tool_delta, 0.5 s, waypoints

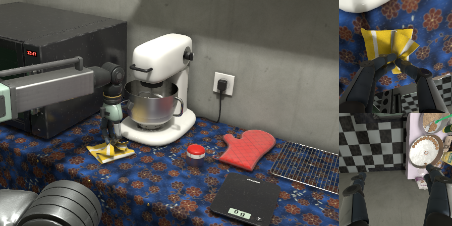R -84 490 277, 0 100 0, 47 0 88, 126, tips 0 -75 146, 12 74 147, -12 74 147. L -158 668 1172, 0 100 0, 60 0 -80, 0, tips 0 7 143, 12 -6 145, -12 -7 145. Camera 1485, 2 43 90, 100 -6 0

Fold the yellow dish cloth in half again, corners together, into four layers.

R500500500500500500500 L500488523t500490495i500508497m500508497
